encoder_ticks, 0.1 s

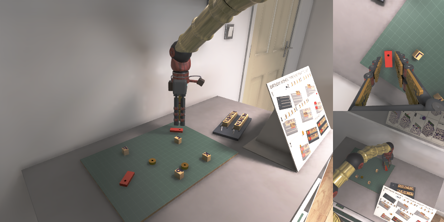R joints 21 53 17 54 0 56 -53, 755 -279 70, 0 -1 -100, -53 85 0, 34. Torso joints 244. Base. Camera 307 345 445, 59 -70 -40, -77 -64 -1
2287,2652,2239,2659,2044,2686,1449,34,244,0,0,2048

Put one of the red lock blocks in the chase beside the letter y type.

2287,2660,2240,2655,2044,2680,1451,34,244,0,0,2048
